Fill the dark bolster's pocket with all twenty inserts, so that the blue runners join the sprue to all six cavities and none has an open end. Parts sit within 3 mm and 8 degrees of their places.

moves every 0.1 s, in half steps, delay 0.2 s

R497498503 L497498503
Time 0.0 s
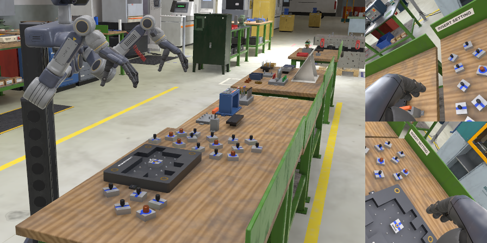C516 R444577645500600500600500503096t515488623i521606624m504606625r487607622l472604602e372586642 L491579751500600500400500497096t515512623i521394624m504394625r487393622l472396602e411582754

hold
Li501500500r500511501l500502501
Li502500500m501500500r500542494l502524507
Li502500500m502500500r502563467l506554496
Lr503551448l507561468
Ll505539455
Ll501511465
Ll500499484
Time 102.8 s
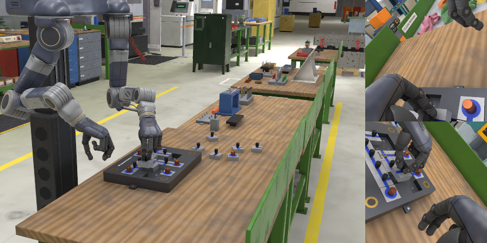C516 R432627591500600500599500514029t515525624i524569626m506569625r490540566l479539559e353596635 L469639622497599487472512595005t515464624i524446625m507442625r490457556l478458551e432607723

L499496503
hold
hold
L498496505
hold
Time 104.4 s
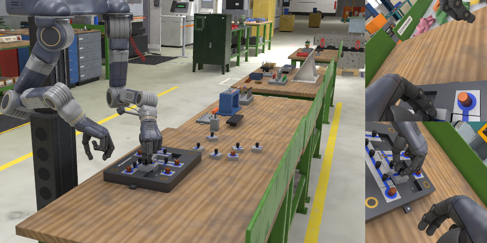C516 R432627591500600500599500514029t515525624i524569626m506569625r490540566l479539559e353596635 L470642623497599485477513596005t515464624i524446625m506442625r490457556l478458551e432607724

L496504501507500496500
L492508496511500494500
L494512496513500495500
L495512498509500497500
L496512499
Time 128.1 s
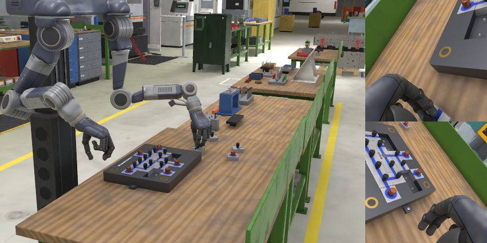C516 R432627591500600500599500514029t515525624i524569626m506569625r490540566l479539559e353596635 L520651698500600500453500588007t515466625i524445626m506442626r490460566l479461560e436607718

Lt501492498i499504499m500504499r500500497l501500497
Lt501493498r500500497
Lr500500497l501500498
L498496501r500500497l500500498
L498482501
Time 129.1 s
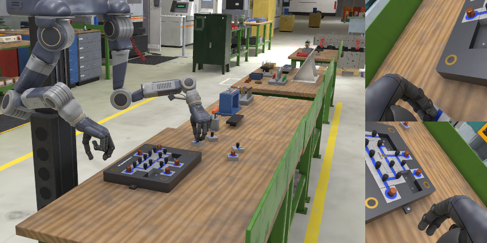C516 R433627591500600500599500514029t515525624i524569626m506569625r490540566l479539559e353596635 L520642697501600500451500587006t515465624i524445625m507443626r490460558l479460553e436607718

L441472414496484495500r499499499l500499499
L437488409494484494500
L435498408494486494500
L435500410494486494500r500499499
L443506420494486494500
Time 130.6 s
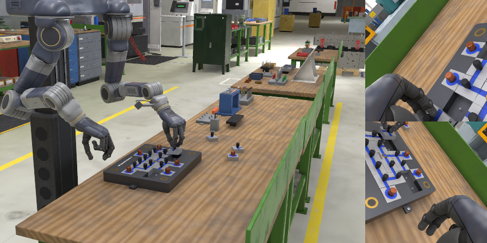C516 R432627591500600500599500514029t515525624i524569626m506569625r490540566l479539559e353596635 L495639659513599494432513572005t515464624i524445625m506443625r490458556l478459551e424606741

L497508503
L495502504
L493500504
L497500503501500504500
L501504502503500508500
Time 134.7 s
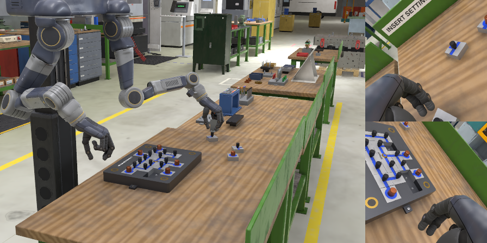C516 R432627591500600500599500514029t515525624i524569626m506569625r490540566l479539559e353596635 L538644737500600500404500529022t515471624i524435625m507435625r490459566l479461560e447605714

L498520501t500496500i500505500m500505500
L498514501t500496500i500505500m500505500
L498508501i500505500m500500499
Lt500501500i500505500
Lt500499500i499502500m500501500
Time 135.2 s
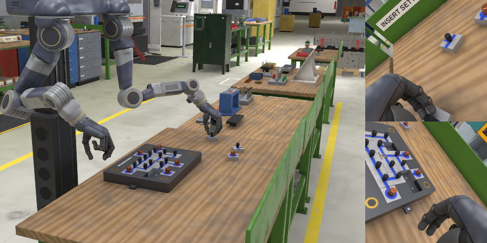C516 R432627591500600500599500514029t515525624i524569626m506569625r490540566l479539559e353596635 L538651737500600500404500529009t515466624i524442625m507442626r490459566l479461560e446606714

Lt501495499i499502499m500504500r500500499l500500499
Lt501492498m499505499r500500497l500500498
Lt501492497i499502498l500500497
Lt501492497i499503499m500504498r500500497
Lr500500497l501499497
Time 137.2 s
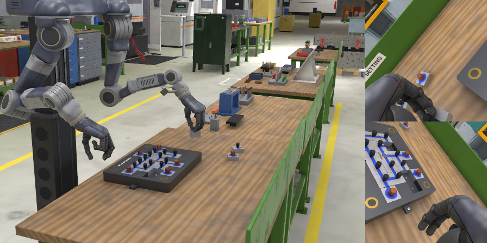C516 R432627591500600500599500514029t515525624i524569626m506569625r490540566l479539559e353596635 L514633692506600504421502562006t515464624i524444625m506443625r490458556l478458551e424607733

L435496385501526496500
L437500390501524496500
L444504403501522496500
L455512423501520496500
L471522453501516496500
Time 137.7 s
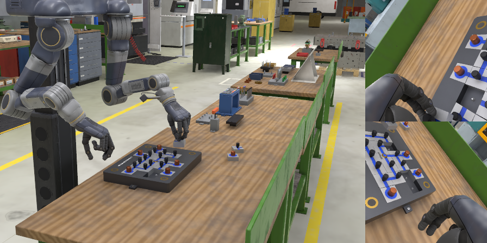C516 R432627591500600500599500514029t515525624i524569626m506569625r490540566l479539559e353596635 L498633661512599504438504578005t515464624i524444625m506443625r490457556l478458551e427607734

L487528481499512498500
L495518498
hold
hold
hold
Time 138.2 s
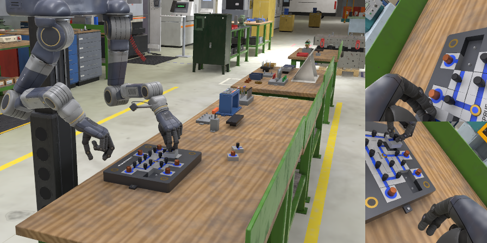C516 R432627591500600500599500514029t515525624i524569626m506569625r490540566l479539559e353596635 L491639648515599503449505586005t515464624i524444625m506443625r490457556l478458551e429607732

L499506503501506496500
L498514505504512494500
L495514504503510497500t499491497
L494508502
L494502500
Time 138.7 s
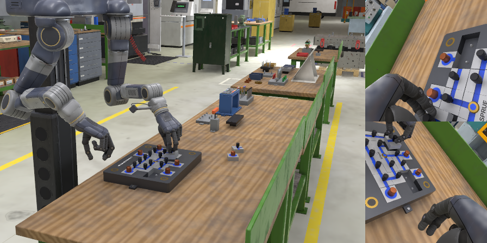C516 R432627591500600500599500514029t515525624i524569626m506569625r490540566l479539559e353596635 L491641649517598503453505588005t515464624i524444625m506443625r490457556l478458551e428607733

L491500499
L494502500499500504500
L501508502497500510500
L506510504492500513500
L511512507491500516500
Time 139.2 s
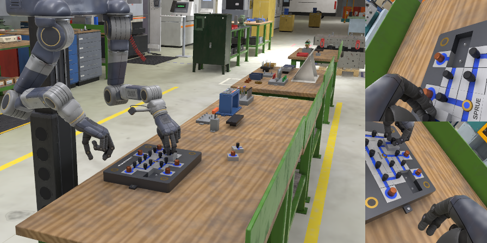C516 R432627591500600500599500514029t515525624i524569626m506569625r490540566l479539559e353596635 L490642649516599503454505589005t514464624i524444625m506443625r490457556l478458551e428607733

L508512506494500513500
L503512503496500508500
L501506502
L499500503501500502500
L499498503
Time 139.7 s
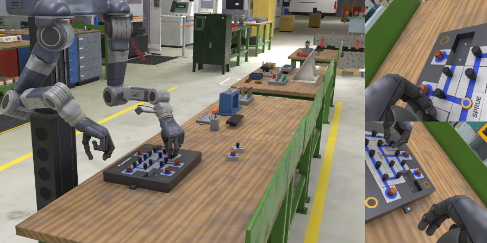C516 R432627591500600500599500514029t515525624i524569626m506569625r490540566l479539559e353596635 L491646649505600497454504589005t514464624i524445625m506443625r490457556l478458551e428607732

hold
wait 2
Lt500495499i500502500m500503499
Lt500501500i500501500m500501500
L498496501t500502500i500498500m500499500
L498494501t500503500i500497500m500497500
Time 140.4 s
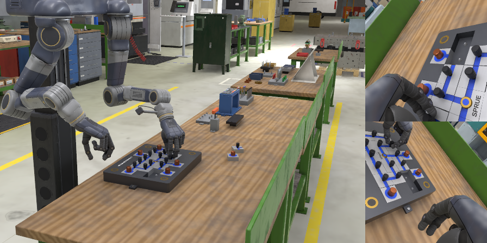C516 R432627591500600500599500514029t515525624i524569626m506569625r490540566l479539559e353596635 L492647649504600498454504589006t514465624i524445625m506443625r490457556l478458551e428607731

L499480503t500503500i500496500m500496500
L502466506t500503500i500496500m500496500
L524460519500496500500t500502500i500495500m500497500r500500503l501502502
L550462536500492500500t501502500i500495500m500497500r500501504l500501503
L578474554501488502500t501502500i500496500m501497500r500502507l501502505
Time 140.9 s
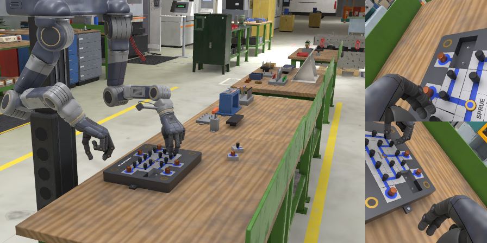C516 R432627591500600500599500514029t515525624i524569626m506569625r490540566l479539559e353596635 L492642650504600498454504589015t514469624i524440625m506438625r490457556l478458551e429607731

L595490569501484502500l500501504
L601498573501482502500r500499503
L601498573501482502500r500500502l500500502e534496444
L601498573500482500500r500500502
L600500571502482499500r500501502l500500502
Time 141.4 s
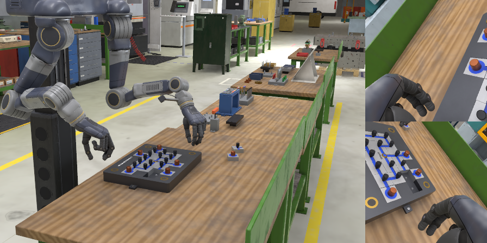C516 R432627591500600500599500514029t515525624i524569626m506569625r490540566l479539559e353596635 L516637666502600498442503581021t515471624i524435625m506435625r490459563l478460557e433607721

L602500575503482501500
L601498573501482502500l501500501
L601498573500484500500r500500501
L599500572502484499500
L587506563502484499500
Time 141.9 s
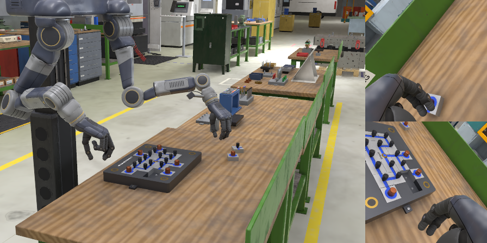C516 R432627591500600500599500514029t515525624i524569626m506569625r490540566l479539559e353596635 L544637686501600499429501571021t515471624i524435625m507435625r490460566l479460559e450603707

L570512550500484500500
L543522532500488500500
L518526515502492499500
L504518505
hold
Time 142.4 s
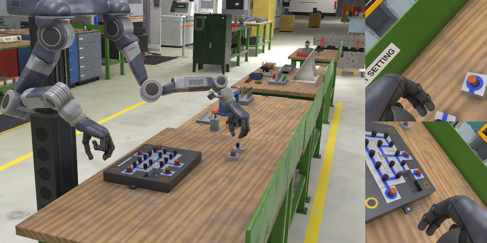C516 R433627591500600500599500514029t515525624i524569626m506569625r490540566l479539559e353596635 L563641700499600499421500561021t515471624i524435625m507435625r490460566l479460559e469595706

hold
hold
L497512499
L499524498t500497500i500504500m500505500e499498496
L497530499t500496500e501498496
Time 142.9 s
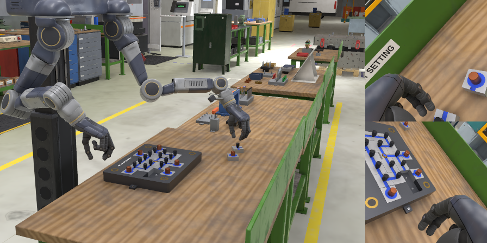C516 R432627591500600500599500514029t515525624i524569626m506569625r490540566l479539559e353596635 L563643700500600500420500560021t515471624i524435625m507435625r490460566l479460559e469595706

L497528499i500505500m500506500
L498522501t500496500i500505500m500506500
L499514503t500497500i500505500m500503500
Lt500497500i500505500m500500499
L498502501t500501500i500505500
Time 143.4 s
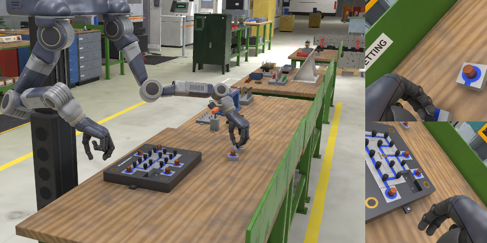C516 R432627591500600500599500514029t515525624i524569626m506569625r490540566l479539559e353596635 L563650700500600500420500560010t515466624i524441625m507442626r490460566l479460559e469595706

Lt500498499i499501499m500503499
Lt501493498i499502499m499506499r500500498l500500499
Lt500495499m500504499r500500497l500500497
L498498501t500495499i499502499m500504499
Lt500494499i499503499r500500497
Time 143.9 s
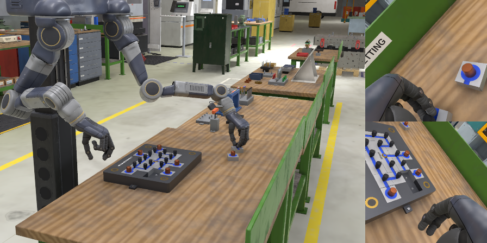C516 R432627591500600500599500514029t515525624i524569626m506569625r490540566l479539559e353596635 L563651700500600500420500560007t515465624i524444625m506443625r490459565l479460559e469595706

Lt500493498r500500497l500500498
L498496501m499504498l501499498
L498480501r500500497l501499498
L498460501t500493498l500499498
L492436494500504500500t500492497i500504498m500505497r500499497l500500498
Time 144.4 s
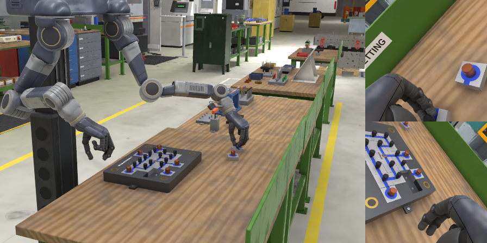C516 R432627591500600500599500514029t515525624i524569626m506569625r490540566l479539559e353596635 L563651700500600500420500560006t515465624i523444625m506443626r490460561l479460555e469596706

L482420485500508500500t500491497m500506497l500500498
L457430460498510501500r500499498l500499498
L431452435499514503500t500490497m500507497
L416476421499516503500i499503499r499499498
L413490418499516503500
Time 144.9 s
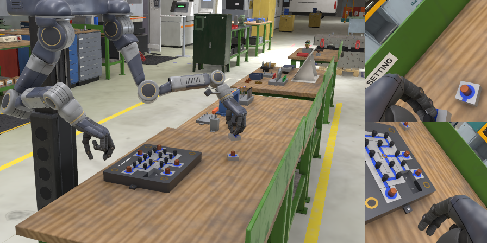C516 R433627591500600500599500514029t515525624i524569626m506569625r490540566l479539559e353596635 L557635693500600499424500565005t515465624i524446624m506443625r490459557l478459552e466596704

L411498418499516503500
L413498418499516503500e444518504
L413498420499516503500
L413498418499516504500
L413498418499516504500
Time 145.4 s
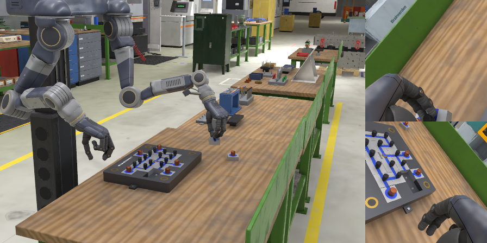C516 R432627591500600500599500514029t515525624i524569626m506569625r490540566l479539559e353596635 L533633670498600499435499576005t515464624i524445625m506443625r490458556l478458551e449603705

L413498418497516503500
L413498418497516503500
L413498418499516503500
L413498420499516503500
L413498420499514503500
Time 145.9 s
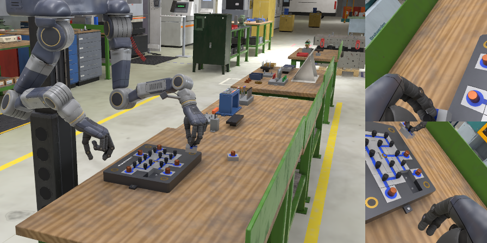C516 R432627591500600500599500514029t515525624i524569626m506569625r490540566l479539559e353596635 L510633647495600499447498585005t515464624i524445625m506443625r490458556l478458551e439606709

L413498418499516503500
L415498419499516503500
L426504430499514503500e492494475
L441512444499512503500
L464520468499510503500
